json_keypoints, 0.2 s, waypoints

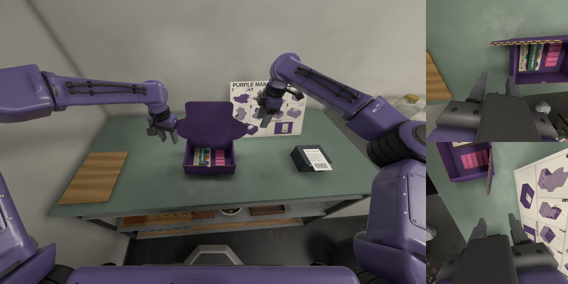R 595 -208 1066, 0 7 -100, 100 0 0, 51. L 532 183 1015, 1 -1 -100, -25 -97 1, 43. Base. Head 0 49. Camera 128 1 1456, 66 0 -75, 0 -100 0
{"right": {"points": [594.7, -216.5, 1185.5, 559.7, -207.9, 1065.7, 630.3, -208.0, 1065.9]}, "left": {"points": [530.6, 184.9, 1135.2, 524.5, 152.8, 1015.5, 540.0, 213.9, 1014.9]}, "base": [0.0, 0.0, 0.000], "head": [0.001, 0.850]}

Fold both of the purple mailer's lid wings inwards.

{"right": {"points": [595.4, -217.0, 1185.0, 560.3, -208.4, 1065.2, 630.9, -208.5, 1065.4]}, "left": {"points": [548.6, 195.2, 1141.3, 533.3, 165.7, 1021.7, 567.5, 218.7, 1020.9]}}
